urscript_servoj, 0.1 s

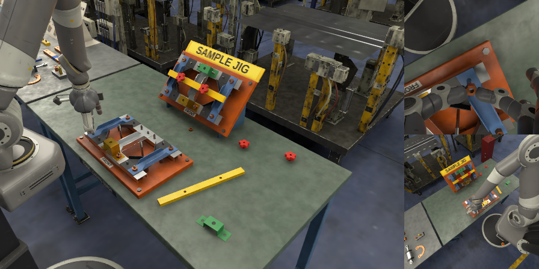R joints 32 28 51 139 -56 30 7, 413 106 93, 6 6 -100, 71 70 9, 12, tips 0 -19 158, 30 95 176, 0 16 160, -30 96 176. Torso joints 838. Base. Camera -243 -761 812, 69 40 -60, 50 -86 1
servoj([0.5667, 0.4949, 0.8924, 2.4258, -0.9785, 0.5208, 0.1153])
rq_move(235)
set_thumb([0.000, -0.019, 0.158])
set_index([0.030, 0.095, 0.176])
set_middle([0.000, 0.016, 0.160])
set_ring([-0.030, 0.096, 0.176])
set_torso([0.838])
set_base([0.000, 0.000, 0.0000])

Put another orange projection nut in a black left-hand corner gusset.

servoj([0.5599, 0.5188, 0.8842, 2.4127, -0.9861, 0.5429, 0.0868])
rq_move(255)
set_thumb([0.000, -0.012, 0.155])
set_middle([0.000, 0.004, 0.154])
set_ring([-0.030, 0.095, 0.176])
set_base([0.000, 0.000, -0.0003])
